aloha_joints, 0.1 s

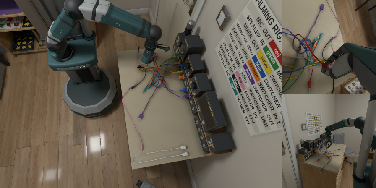R joints -70 32 77 77 129, 235 542 160, -34 44 -83, 40 -74 -55, 1, tips 18 35 123, 18 58 125, 7 45 63. Torso joints 506. Base. Camera 779 342 996, -37 10 -92, 18 98 4
[-1.229, 0.561, 1.342, 1.337, 2.254, 0.01, 0.018, 0.035, 0.123, 0.018, 0.058, 0.125, 0.007, 0.045, 0.063, 0.506, 0.000, 0.000, 0.000]

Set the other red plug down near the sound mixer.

[-1.318, 0.629, 1.290, 1.444, 2.511, 0.01, 0.020, 0.053, 0.116, 0.020, 0.039, 0.117, 0.007, 0.045, 0.063, 0.506, 0.000, 0.000, 0.000]
